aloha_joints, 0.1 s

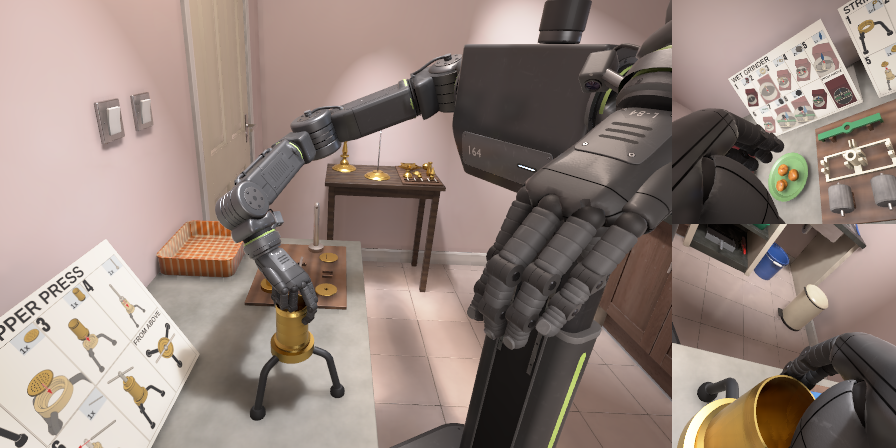R joints 65 30 -86 75 109 -70 -86, 478 -73 178, 0 0 -100, -52 85 0, 55, tips 13 6 105, 20 73 106, 5 72 105, -8 34 55, -18 33 50. L joints 145 85 -129 124 79 -72 41, 453 344 463, 0 0 -100, -100 0 0, 81, tips 13 10 103, 18 -89 104, 3 -90 105, -11 -90 102, -24 -88 86. Torso joints 888. Base. Camera 669 479 599, -40 -82 -40, -91 42 4
[2.534, 1.480, -2.246, 2.169, 1.386, -1.259, 0.709, 1.00, 0.013, 0.010, 0.103, 0.018, -0.089, 0.104, 0.003, -0.090, 0.105, -0.011, -0.090, 0.102, -0.024, -0.088, 0.086, 1.135, 0.516, -1.494, 1.316, 1.899, -1.228, -1.493, 0.68, 0.013, 0.006, 0.105, 0.020, 0.073, 0.106, 0.005, 0.072, 0.105, -0.008, 0.034, 0.055, -0.018, 0.033, 0.050, 0.888, 0.000, 0.000, 0.000]

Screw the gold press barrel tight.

[2.534, 1.481, -2.246, 2.169, 1.386, -1.259, 0.708, 1.00, 0.013, 0.010, 0.103, 0.018, -0.089, 0.104, 0.003, -0.090, 0.105, -0.011, -0.090, 0.102, -0.024, -0.088, 0.086, 1.134, 0.521, -1.493, 1.323, 1.897, -1.218, -1.476, 0.46, 0.013, 0.019, 0.104, 0.020, 0.068, 0.106, 0.005, 0.067, 0.104, -0.008, 0.034, 0.052, -0.017, 0.033, 0.048, 0.888, 0.000, 0.000, 0.000]
